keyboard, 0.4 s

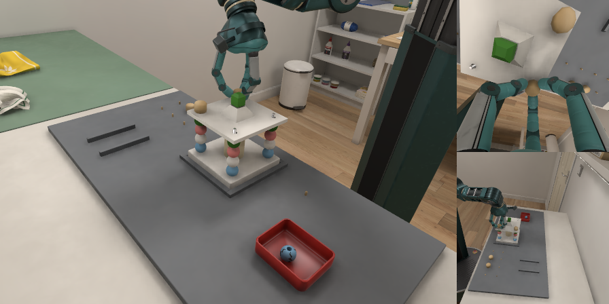R 36 275 651, 0 100 0, -52 0 85, 22, tips 0 -19 152, 16 9 152, -17 10 152. Base. Camera 429, 3 56 83, 100 -5 0

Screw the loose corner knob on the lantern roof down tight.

> e3 x16 thumb 0 1 -1 index -1 -1 -1 middle 1 0 -1
